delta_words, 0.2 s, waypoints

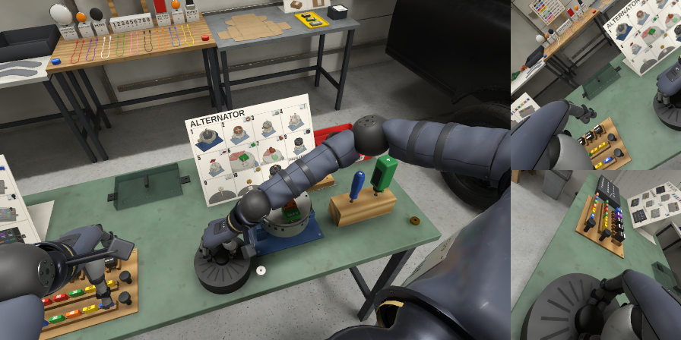R -128 738 396, 0 100 0, -100 0 -3, 32, tips 15 21 124, 25 68 125, 7 67 125, -10 40 60, -21 39 54. L -282 482 237, 0 100 0, 28 0 -96, 96, tips 15 12 123, 24 -106 124, 6 -106 125, -10 -40 66, -22 -39 59. Base. Camera 804, -3 71 70, 100 4 0

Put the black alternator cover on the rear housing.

R right 1 up 3 tipaway 0 close 15t503536487i497481494m499484494r500501498l500500499 L right 0 tipaway 0t500499500i500500500m500499500r500500499l501501499 B500500500
